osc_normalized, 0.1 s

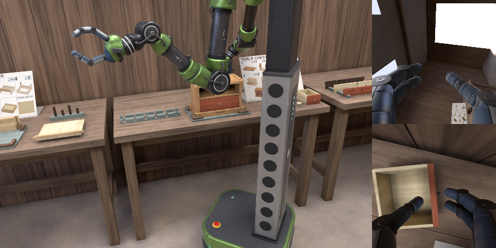R 412 -670 902, 23 -13 -97, -51 -86 0, 34, tips 0 -26 146, 12 25 147, -12 25 146. L 391 663 1354, 56 79 26, 15 21 -97, 40, tips 0 29 145, 12 -28 147, -12 -28 147. Base. Camera -351 1331 1489, 44 -80 -41, -88 -46 -5

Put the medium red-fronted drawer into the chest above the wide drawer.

[0.000, 0.001, -0.070, 0.000, 0.000, 0.000, 0.63, 0.000, 0.025, -0.013, 0.000, -0.012, -0.006, 0.000, -0.019, -0.006, 0.000, 0.000, 0.000, 0.000, 0.000, 0.000, 0.36, 0.000, 0.000, 0.000, 0.000, 0.000, 0.000, 0.000, 0.000, 0.000, 0.000, 0.000, 0.000]
